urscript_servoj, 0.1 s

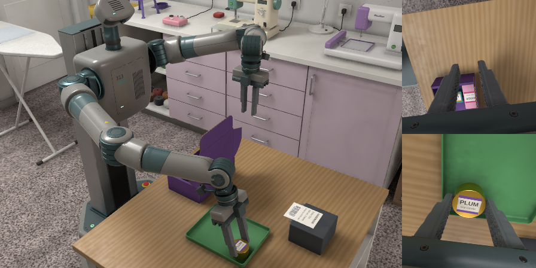R joints 89 25 -92 45 -94 74 -159, 869 -308 34, 25 0 -97, 0 100 0, 57. L joints 104 28 -83 90 102 -103 -26, 629 132 228, -1 0 -100, 100 1 -1, 32. Torso joints 575. Base. Camera 1325 -1060 993, -52 67 -53, 80 60 -3
servoj([1.5517, 0.4423, -1.6045, 0.7933, -1.6447, 1.2829, -2.7780]) # right
rq_move(142) # right
servoj([1.8097, 0.4876, -1.4532, 1.5653, 1.7872, -1.7975, -0.4454]) # left
rq_move(191) # left
set_torso([0.575])
set_base([0.000, 0.000, 0.0000])

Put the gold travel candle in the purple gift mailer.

servoj([1.5675, 0.4510, -1.6051, 0.8160, -1.6478, 1.2923, -2.7644]) # right
rq_move(162) # right
set_base([0.000, 0.000, 0.0003])
